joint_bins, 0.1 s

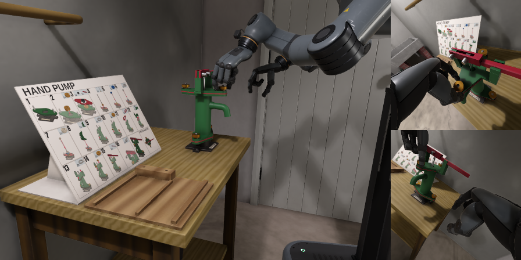R joints -32 47 -31 137 -21 -41 64, 381 -177 176, 24 19 -95, 97 0 25, 24, tips 17 19 123, 26 74 125, 6 44 75, -13 40 66. L joints 35 27 -62 113 8 -107 120, 509 30 217, 13 -20 -97, -68 -73 6, 19, tips 17 -22 124, 26 -71 125, 6 -44 75, -13 -41 67. Torso joints 752. Base. Camera 472 1016 326, 13 -96 -26, -99 -14 1

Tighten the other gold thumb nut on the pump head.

128 128 128 128 128 128 128 64 128 128 128 128 128 128 128 128 128 128 128 128 128 128 128 128 128 128 128 51 128 128 128 128 128 128 128 128 128 128 128 128 128 128 128 128
